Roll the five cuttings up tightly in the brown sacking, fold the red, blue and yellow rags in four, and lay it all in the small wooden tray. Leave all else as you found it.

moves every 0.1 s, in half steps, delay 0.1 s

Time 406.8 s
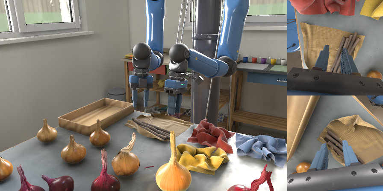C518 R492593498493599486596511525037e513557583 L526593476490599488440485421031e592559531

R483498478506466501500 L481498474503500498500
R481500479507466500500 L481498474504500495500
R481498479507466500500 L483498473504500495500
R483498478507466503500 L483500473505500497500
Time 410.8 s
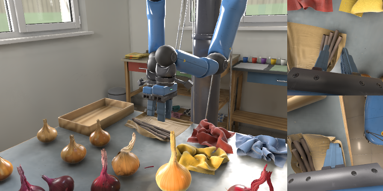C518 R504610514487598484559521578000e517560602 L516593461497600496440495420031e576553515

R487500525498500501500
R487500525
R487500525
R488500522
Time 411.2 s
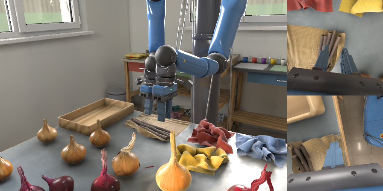C518 R501610520487598483559522578000e518560608 L516593461497600496440495420031e576553515

R490500521498500501500
R489498519
R488490515
R490480514499500503500
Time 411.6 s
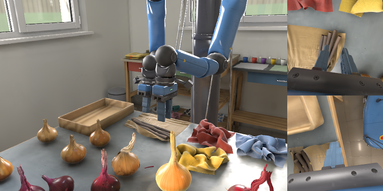C518 R498610524487597482559523578000e519560613 L516593461497600496440495420031e576553515

R493468512
R494460506498500501509
R496456486
R497454466500500500515
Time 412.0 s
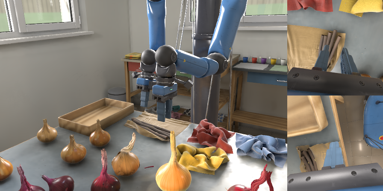C518 R497602526486597481559524577000e519560615 L516593462497600496440495420031e576553515

R494460449
R490470440500500500505
R484482439505500497500
R479494442510500493505
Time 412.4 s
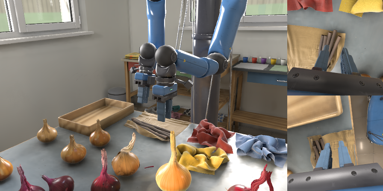C518 R495594514486597481559523577020e517560603 L516593461497600496440495420031e576553515

R477500441509500492500
R473502439509500492505
R468504435512500492500
R467504438510500493500
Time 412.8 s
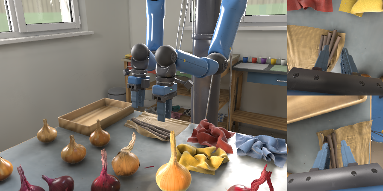C518 R489595501492599489560513579030e513558584 L516593461497600496440495420031e576553515

R479502464504500495500
R493500490
R500498500500500500500
L501498502
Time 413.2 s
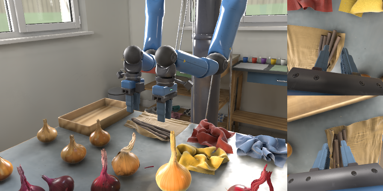C518 R486595494495600493560508579030e509554573 L516593461497600496440495420031e576553515

hold
L497502499500500500497
R496500500500502500500 L484508505502504499497
R491500501502504499500 L472512511501510497500
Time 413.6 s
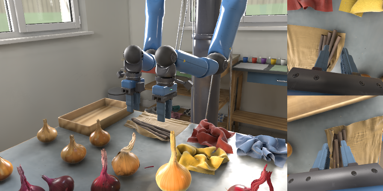C518 R486595494495600493560508579030e509554573 L515593462497600496439495421031e576553515

R489500502502506499500 L464514514501512497500
R489500502502506499500 L462514515503510498500
R489500502502506499500 L464516514503510498500
R491500501502506499500 L465516513502512499500
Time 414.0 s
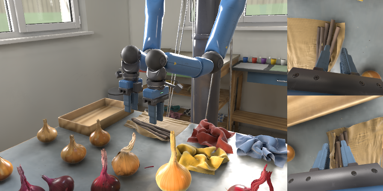C518 R483595494495600495564507577030e508554572 L508597465499600498433498426028e571551514

R491500501502506499500 L465514513502512499497
R491498501502506499500 L468514513503510498500
R494498502 L481508507502506499497
L492502503500502500497
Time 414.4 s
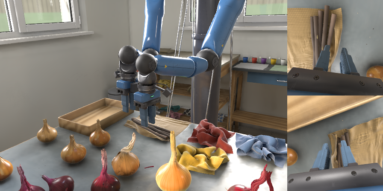C518 R481595494496600496567505574030e507553571 L500600467500600500427500432025e566548513

hold
hold
hold
hold
L497510499
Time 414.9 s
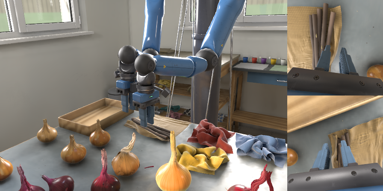C518 R481595494496600496567505574030e507553571 L500600467500600500427500432025e565547513

L493522497500500500496
L492524495
L495520496
L497518499
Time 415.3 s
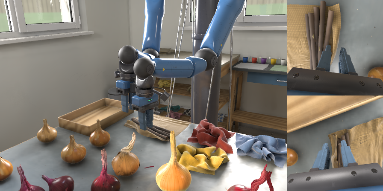C518 R481595494496600496567505574030e507553571 L499604467500600500427500432021e564547512

L500518500
L500516500
L500516500
L500512500
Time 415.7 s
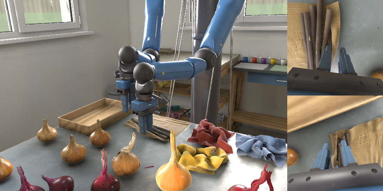C518 R481595494496600496567505574030e507553571 L499608466500600500427500432021e564547512

L500508500
hold
hold
L501498502500500500493
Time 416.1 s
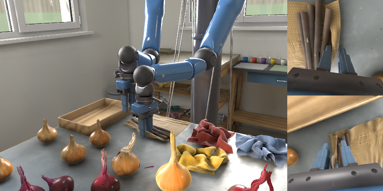C518 R481595494496600496567505574030e507553571 L498610466500600500427500432021e564546512

hold
L500500500
hold
hold
hold
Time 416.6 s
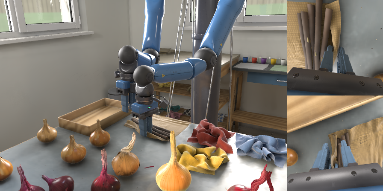C518 R481595494496600496567505574030e507553571 L499610466500600500427500432014e564546512

L500500500500500500495
hold
L501498502500500500497
hold
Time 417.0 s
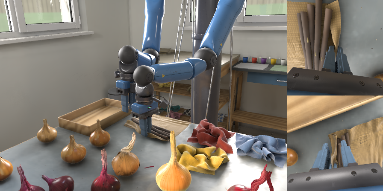C518 R481595494496600496567505574030e507553571 L499610466500600500427500432008e564546512

L501500502500500500506
L500500500500500500497
L500500500
hold
L501500502500500500504
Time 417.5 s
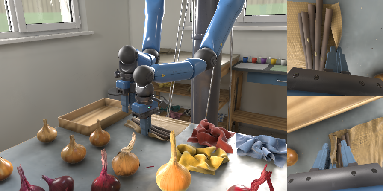C518 R481595494496600496567505574030e507553571 L499610467500600500427500432003e564547512

hold
hold
hold
hold
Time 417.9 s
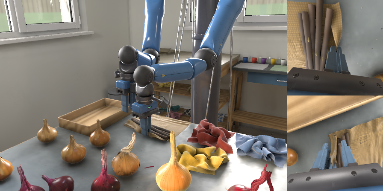C518 R481595494496600496567505574030e507553571 L499610467500600500427500432003e564547512

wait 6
L499494498
L499486498500498500500
L496484498500496500500
L496484498
L496484498500498500500
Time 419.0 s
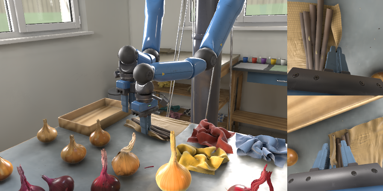C518 R481595494496600496567505574030e507553571 L498608466500600500428500431003e564546512

L498486497
L498486497500498500500
L496486498
L496488498
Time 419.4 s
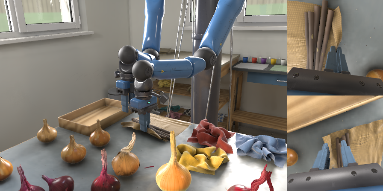C518 R481595494496600496567505574030e507553571 L498605466500600500429500430003e563546511

L496490498
L498488497
L499488498
L499494498
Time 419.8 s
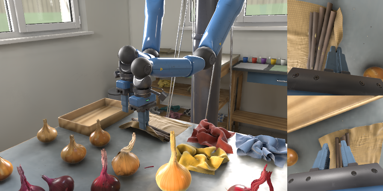C518 R481595494496600496567505574030e507553571 L497602465500600500429500430003e562545511

hold
hold
hold
hold
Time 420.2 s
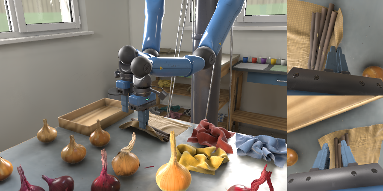C518 R481595494496600496567505574030e507553571 L497602465500600500429500430003e562545511

hold
hold
hold
hold
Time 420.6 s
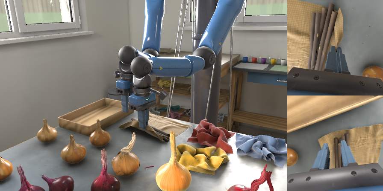C518 R481595494496600496567505574030e507553571 L497602465500600500429500430003e562545511

hold
hold
hold
hold
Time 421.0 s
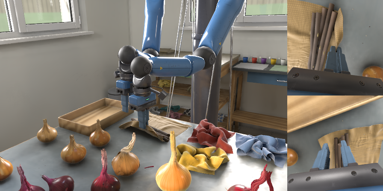C518 R481595494496600496567505574030e507553571 L497602465500600500429500430003e562545511

hold
hold
hold
hold
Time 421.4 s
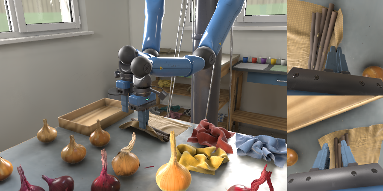C518 R481595494496600496567505574030e507553571 L497602465500600500429500430003e562545511

hold
hold
hold
L494506494
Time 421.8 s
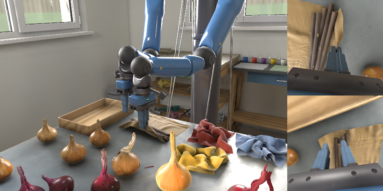C518 R481595494496600496567505574030e507553571 L497602465500600500429500430003e562545511

L488514489
L487516487
L488516489
L492514491
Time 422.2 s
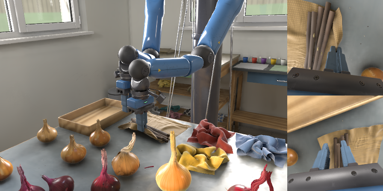C518 R481595494496600496567505574030e507553571 L495604463501600500429501430003e560543509

L494516494
L494516494
L495514496
L498510497
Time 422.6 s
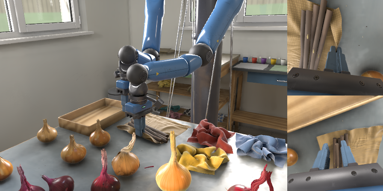C518 R481595494496600496567505574030e507553571 L493608461501600500429500430003e557541507

L498508497500500500510
L499504498500500500506
hold
hold
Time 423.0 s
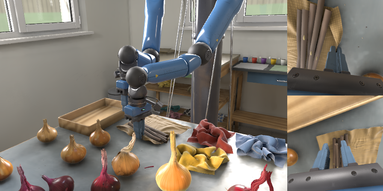C518 R481595494496600496567505574030e507553571 L492610460501600500429501430003e557540506

L500498500500500500503
hold
hold
hold
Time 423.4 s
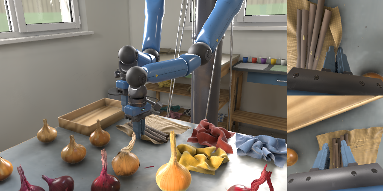C518 R481595494496600496567505574030e507553571 L492610460501600500429501430015e557540506

L500500500498500501508
hold
L500496500
L500484500
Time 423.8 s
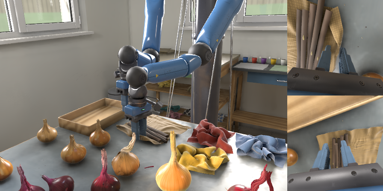C518 R481595494496600496567505574030e507553571 L492610460500600500429500430024e557540507

L502472499500500500504
L503466498
L505462497
L508468495
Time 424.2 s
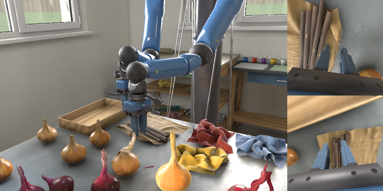C518 R481595494496600496567505574030e507553571 L493604460500600499429500430028e557541507

L513474494
L520478490499500503500
L527480487
L536484486498500501500
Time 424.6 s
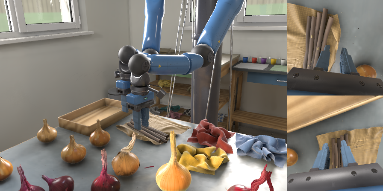C518 R481595494496600496567505574030e507553571 L495598458499600499429499430028e560542507

L541486483498500501500
L547488481498500501500
L546492482498500501500
L530496488
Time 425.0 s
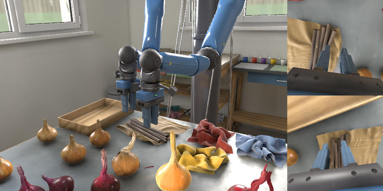C518 R481595494496600496567505574030e507553571 L504595455498600498429497430028e566546508

hold
hold
hold
R500500500
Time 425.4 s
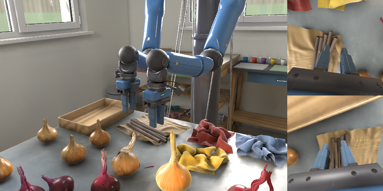C518 R481595494496600496567505574030e507553571 L508594453498600498429497430028e568547508

L501500502
R496500491502500499504
R487502473501502497500
R481504460501504497508
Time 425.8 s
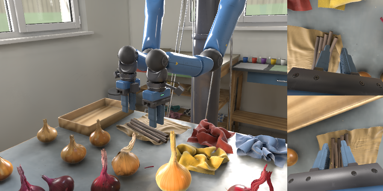C518 R481595493496600497567505574030e506553570 L508594453498600498429497430028e568547508

R481504455503504498500
R481504455503504498503
R482504457
R480504458502502499504
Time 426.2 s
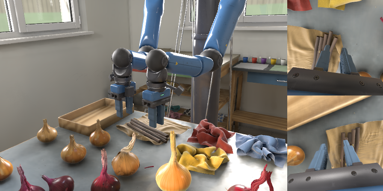C518 R477597484498600499569502572041e502547560 L508595453498600498429497430028e568547508

R480502458501504497500
R486502466501504497500
hold
R499498498
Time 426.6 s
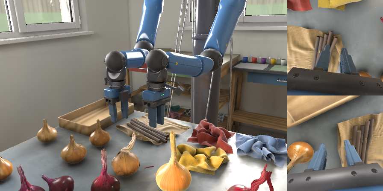C518 R473598475500600500571500570045e499540550 L508595453498600498429497430028e568547508

hold
hold
hold
L522506486502502499493
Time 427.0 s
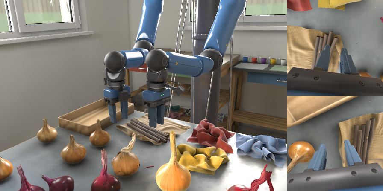C518 R473597475500600500571500570045e498540550 L508594453498600498429497430028e568547508

L545514474502504499500
R502500499 L549516473502506499500
L544516476502506499500
L534516483501506497500
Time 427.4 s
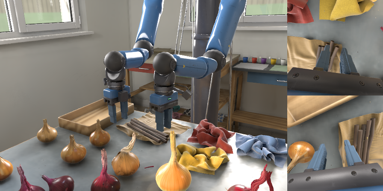C518 R473598475500600500571500570045e499540550 L516597449498600499427498432028e572548507

L522518490501506497494
L511520495
L506524498502500499495
L504526500
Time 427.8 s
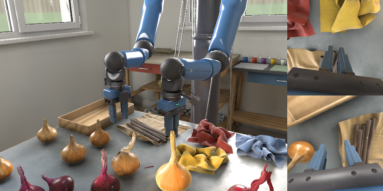C518 R473597474500600500571500570045e499540550 L521601446500600500424500435015e574549506

L504526500500500500497
L503526501
L501524502500500500497
L501516502
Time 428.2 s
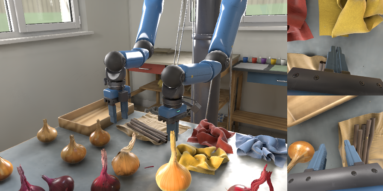C518 R473597474500600500571500570045e499540550 L522607446500600501425500434002e574549506

L501510502
L499506503
L498502504
L497498507
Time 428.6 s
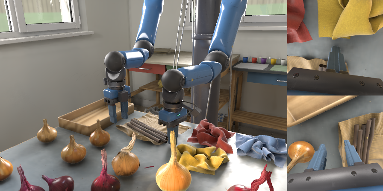C518 R473597474500600500571500570045e499540550 L522610447500600501425500434000e575549507

L494498509
L490500511
L490500511
L491500513
